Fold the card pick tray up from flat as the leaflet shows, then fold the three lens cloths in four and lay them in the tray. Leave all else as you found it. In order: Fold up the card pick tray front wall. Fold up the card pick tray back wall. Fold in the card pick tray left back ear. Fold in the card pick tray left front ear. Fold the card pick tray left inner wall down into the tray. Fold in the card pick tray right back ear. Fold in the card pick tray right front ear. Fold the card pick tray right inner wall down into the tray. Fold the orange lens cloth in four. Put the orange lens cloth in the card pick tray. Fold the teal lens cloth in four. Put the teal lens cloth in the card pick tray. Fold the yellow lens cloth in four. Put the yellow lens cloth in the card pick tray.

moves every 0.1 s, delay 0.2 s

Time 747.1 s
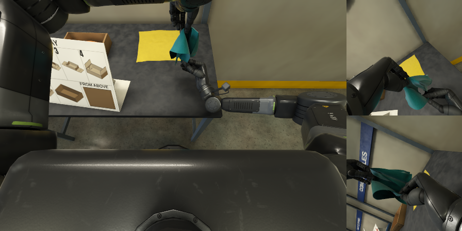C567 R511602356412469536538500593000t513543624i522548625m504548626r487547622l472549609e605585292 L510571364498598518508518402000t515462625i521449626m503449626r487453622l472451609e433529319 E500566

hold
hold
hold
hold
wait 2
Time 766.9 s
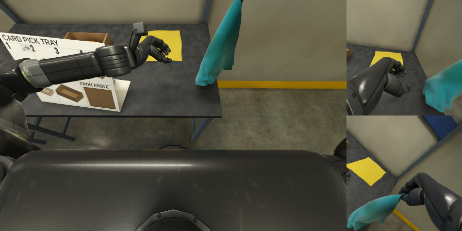C567 R541542352505597526484476596000t513543624i522550626m503549626r487547622l472549609e615517286 L493589351574564520520507402030t515476624i521431625m504431625r487430621l472428609e386564297 E500566

hold
hold
hold
hold
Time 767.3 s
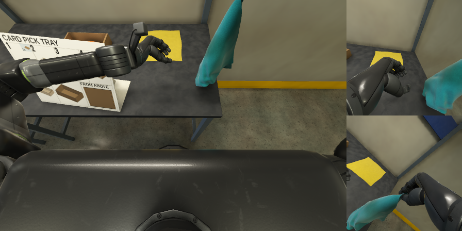C567 R541542352505597526484476596000t513543624i522550626m503549626r487547622l472549609e615517286 L493589351574564520520507402030t515476624i521431625m504431625r487430621l472428609e386564297 E500566

hold
hold
hold
hold
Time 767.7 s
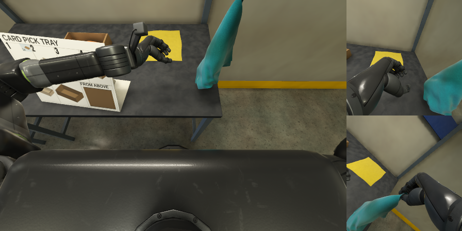C567 R541542352505597526484476596000t513543624i522550626m503549626r487547622l472549609e615517286 L493589351574564520520507402030t515476624i521431625m504431625r487430621l472428609e386564297 E500566

hold
hold
hold
hold
